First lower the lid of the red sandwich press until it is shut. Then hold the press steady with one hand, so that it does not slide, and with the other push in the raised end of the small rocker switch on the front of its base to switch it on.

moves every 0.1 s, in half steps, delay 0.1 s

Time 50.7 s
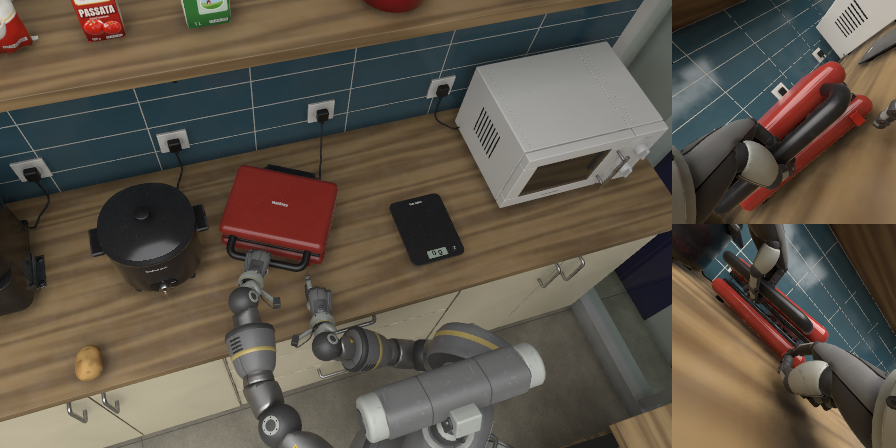C561 R509877398494582557491442581000t528566579i524593602m505533554r492532549l482532546e588886356 L476860414509589545482545413000t513463602i518454606m504463602r490461601l477450591e490829301

R495506517
R500504521
R504500520
R505500518e505498516
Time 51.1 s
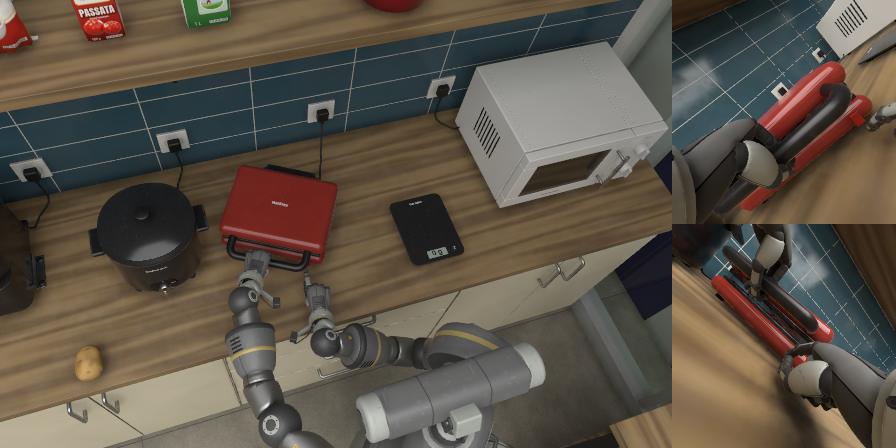C561 R508878401494582557491442581000t528566579i524593602m505533554r492532549l482532546e587885358 L476860414509589544482545413000t513463602i518454606m504463602r490461601l477450591e490829301

R503498516e503496516
R502498513 Lt502478489
R503496511
R504498514
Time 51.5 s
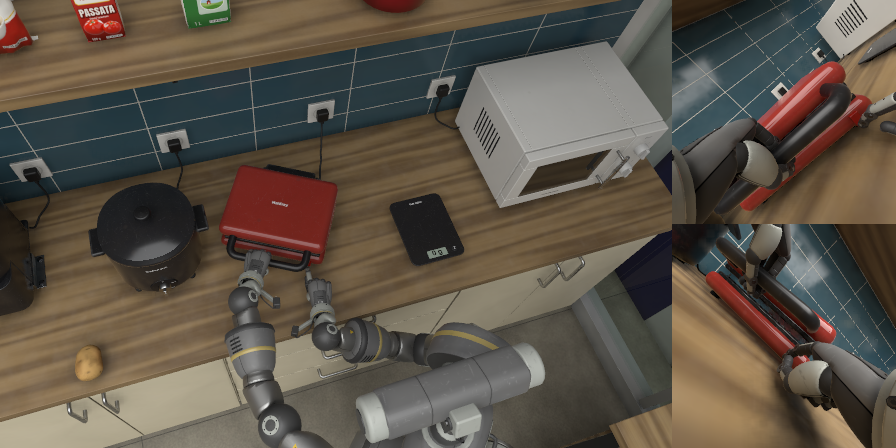C561 R508878405494582557490442581000t528566579i524590603m505533554r492532549l482532546e588885360 L476860414509589544482545413000t513463602i518454607m504463602r490461601l477450591e490829301

R504500514498502499500i499504499
hold
Ri498506498
Ri498507498
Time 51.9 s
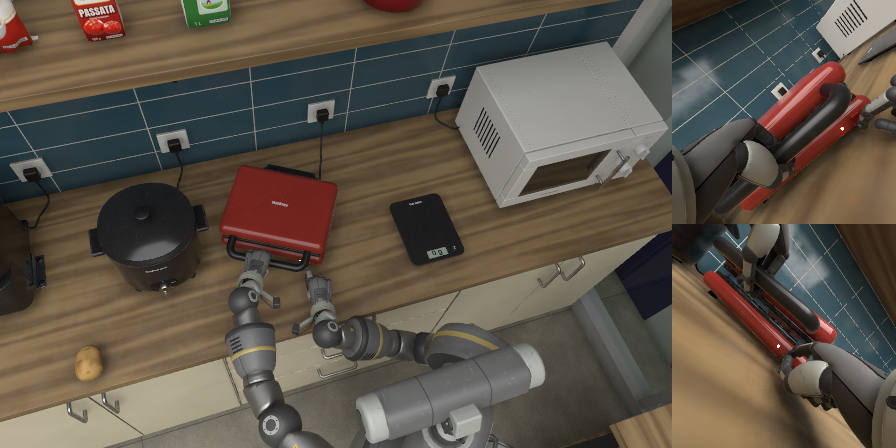C561 R509877406493582557490442581000t528566579i525585604m505533554r492532549l482532546e589884361 L476860414509589544482545413000t513463602i518454607m504463602r490461601l477450591e490829301

Ri498508498 Lt501479490i498520492l500502500
R502502501i497509497 L497500495t500490496i499511497m500501500r500502499l500501500
R501502492i497510497 L498498499t500501500i500501500m500499500r501500500l501500500
R499498477i497511496 L498498499i500502499r500499500l500499500
R498492461i498511495 Li500501499l500498500
R499486449i500503498 Lt500498499i500500499m500498500r500498500l500498500
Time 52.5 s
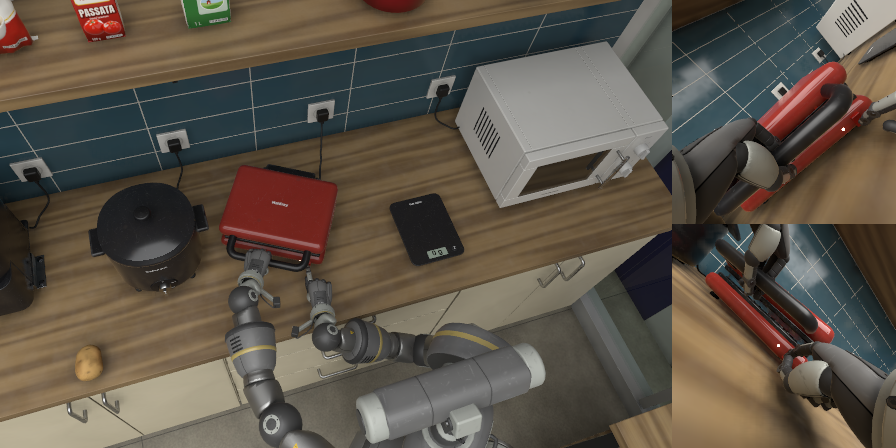C561 R509877403494582557491443581000t528566579i523595601m505533554r492532549l482532546e588885360 L476860414509589544482545413000t514467603i518450607m504463602r490461601l477450591e490829301

R506478441i502497501 Lt500499499i499501499m500498500r500498500l500497500
R514468442e494504479 L497494495t499503500i499495499m500493501r500494500l500495500
R519460447i501496502e494502486 L497488491t499511501i499494497m500489502r500489501l500492500e487490489
R525452455e494502487 L495472484t499518501i500487495m500486502r500486501l500490500e478484478
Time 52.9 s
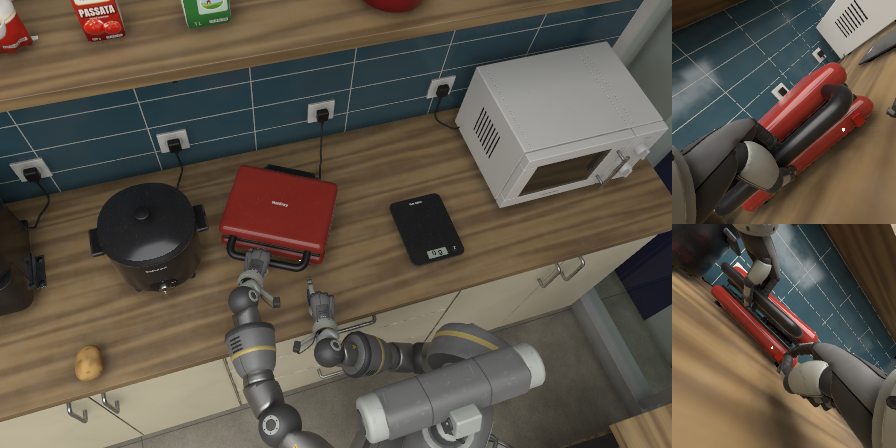C561 R511872391494582557491443581000t528566579i524594601m505533554r492532549l482532546e586886354 L476859414508589544482545413003t513469603i518449607m504458602r490457601l477446592e490828301

R531450462e493502489 L493460477t499518501i500487498m500485502r500484501l500488500e470480469
R531454470 L488442467t500514500i500488500m500484501r500483500l500488500e461472458
R524462476 L482424450t500511501i500491502m500482500r500487499l500488500e454464446
R518470485 L478418443t500511500i500491501m500484500r500489500l500489499e454460439
